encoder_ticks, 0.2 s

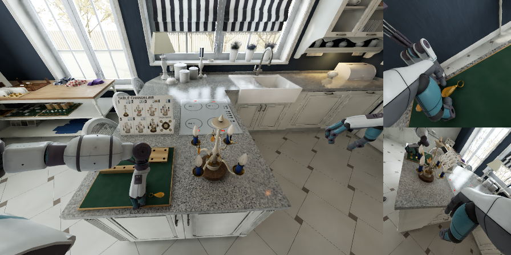R joints 78 70 -62 74 115 -80 -67, 666 -556 278, 0 -1 -100, 38 93 -1, 46, tips 21 25 153, 30 91 154, 6 92 154. L joints 69 68 -92 116 100 -84 -117, 343 322 11, -1 0 -100, 95 31 -1, 22, tips 24 -29 133, 26 -87 135, 9 -54 93. Torso joints 556. Base. Head 13 40. Camera 128 19 697, 75 17 -64, 22 -98 0
2940,2844,1342,2892,3351,1132,1285,46,21,25,153,30,91,154,6,92,154,2835,2824,996,3373,3188,1098,712,22,24,-29,133,26,-87,135,9,-54,93,556,0,0,2048,2191,2498

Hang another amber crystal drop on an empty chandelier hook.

2941,2842,1342,2891,3350,1132,1285,46,21,25,153,29,91,155,6,92,154,2830,2822,994,3369,3183,1103,709,22,24,-28,134,25,-88,135,9,-54,93,556,0,0,2048,2189,2498
